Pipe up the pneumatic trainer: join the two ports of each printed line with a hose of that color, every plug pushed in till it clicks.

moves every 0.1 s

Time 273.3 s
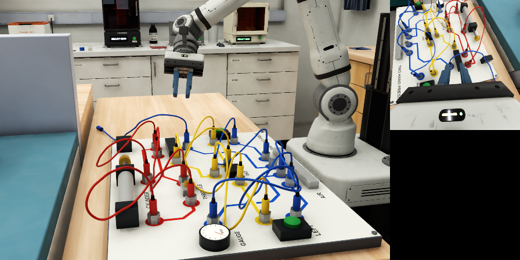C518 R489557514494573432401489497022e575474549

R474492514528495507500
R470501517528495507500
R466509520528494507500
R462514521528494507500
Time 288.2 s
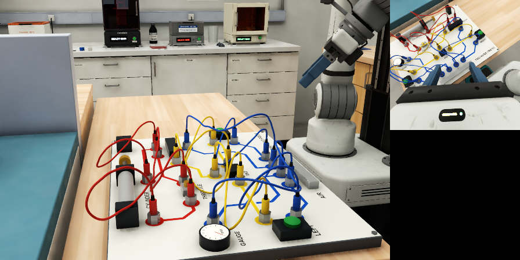C518 R560539467440577521533500594070e606469543

done
